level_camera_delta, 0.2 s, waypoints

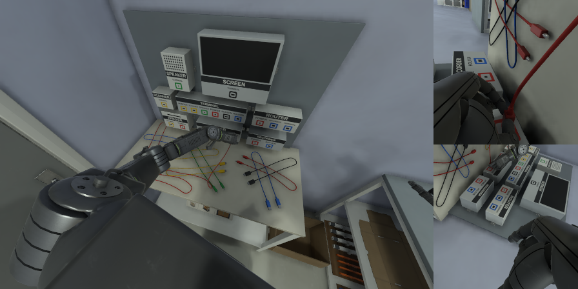R 536 344 131, 52 42 74, -82 0 57, 61, tips 13 -11 103, 13 89 104, 5 37 63, -9 34 56, -18 33 50. L 85 632 561, 20 76 62, -95 0 31, 1, tips 14 -30 90, 16 -50 93, 6 -38 53, -8 -35 47, -18 -35 43. Base. Head 30 50. Camera 1547, 0 76 65, 100 0 0

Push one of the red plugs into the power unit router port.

R500500501499500500499t500500500i501500500m500499500r500500500l500500500 L504500504499499499499t505476480i506526478m500500500r500501501l500500500 B500500500
